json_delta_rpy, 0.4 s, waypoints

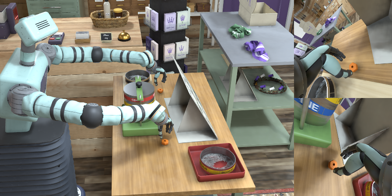R 660 -155 843, 0 0 -100, 65 76 0, 42, tips 13 12 104, 18 67 106, 4 67 105. L 691 329 851, 2 -1 -100, -78 -62 -1, 42, tips 12 -12 104, 18 -66 106, 4 -66 105. Base. Camera 487 -1530 1847, 6 86 -51, 100 -7 -1

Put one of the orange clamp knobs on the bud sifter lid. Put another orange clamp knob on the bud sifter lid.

{"right": {"position": {"x": 0.3, "y": 1.7, "z": -47.0}, "rotation": {"roll": 0.0, "pitch": -0.1, "yaw": 1.8}, "thumb": {"thumb_x": 0.1, "thumb_y": -0.2, "thumb_z": 0.0}, "index": {"index_x": 0.0, "index_y": 0.2, "index_z": 0.0}}, "left": {"position": {"x": 3.1, "y": 5.5, "z": -54.6}, "rotation": {"roll": 0.6, "pitch": 0.9, "yaw": -2.8}, "thumb": {"thumb_x": 0.0, "thumb_y": 0.2, "thumb_z": 0.0}}, "base": {"forward": 0.1, "left": 0.1, "turn_left": 0.0}}
